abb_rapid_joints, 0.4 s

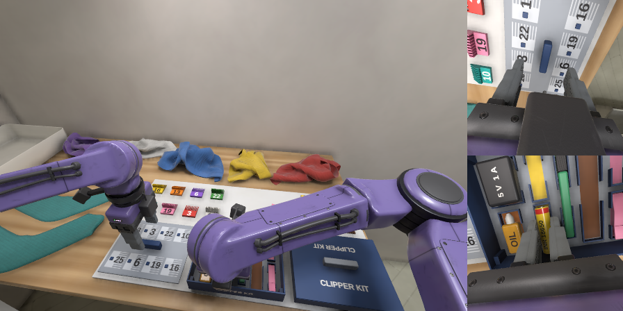R joints 101 22 88 125 -58 -113 -30, 359 -7 32, 28 -5 -96, -19 -98 0, 17. L joints 125 52 67 116 -37 -104 -10, 438 188 80, 0 0 -100, -98 19 0, 60. Torso joints 544. Base. Camera 138 -6 515, 80 -5 -59, -6 -100 0
T_ROB_R: MoveAbsJ [101.1,22.3,87.9,125.1,-58.4,-112.8,-29.8], vmax, fine, tool0;
T_ROB_R: g_MoveTo 16.9;
T_ROB_L: MoveAbsJ [124.8,52.5,66.7,116.2,-37.0,-103.6,-10.1], vmax, fine, tool0;
T_ROB_L: g_MoveTo 60.0;
Set_torso [543.6];
Set_base [0.0,0.0,0.0];

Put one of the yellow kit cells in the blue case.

T_ROB_R: MoveAbsJ [100.3,22.4,87.4,125.2,-59.6,-112.3,-30.0], vmax, fine, tool0;
T_ROB_R: g_MoveTo 6.9;
